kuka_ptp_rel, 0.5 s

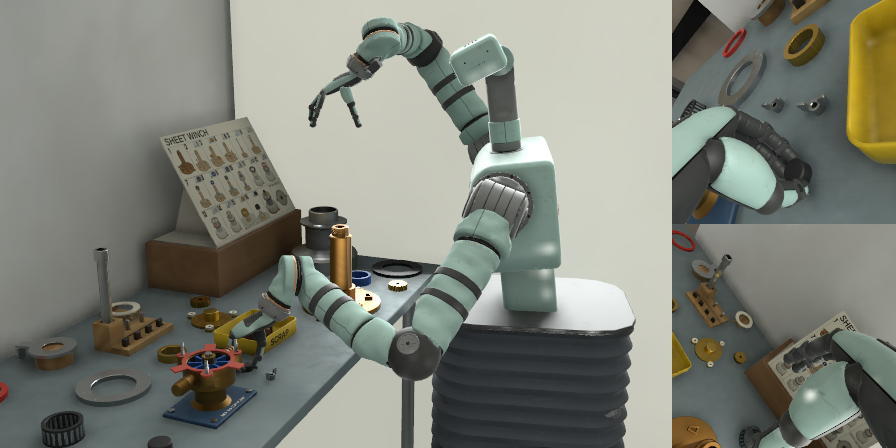R joints 147 49 -87 100 -107 104 -131, 404 1 442, 0 0 -100, 100 0 0, 81, tips 13 -10 103, 18 89 104, 3 90 105. L joints 27 42 -16 109 52 -108 89, 519 318 14, 0 0 -100, -91 -43 0, 14, tips 13 -27 104, 18 -56 105, 3 -51 105. Torso joints 241. Base. Camera 63 1647 667, 20 -95 -26, -98 -20 -1

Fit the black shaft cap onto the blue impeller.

L: PTP_REL {A1 1.12, A2 0.28, A3 1.58, A4 1.56, A5 3.27, A6 -4.10, A7 1.18}
L: GRIP(0.5)
L: SET_thumb({thumb_x 0.4, thumb_y 4.8, thumb_z 1.4})
L: SET_index({index_x -0.5, index_y -1.1, index_z 0.7})
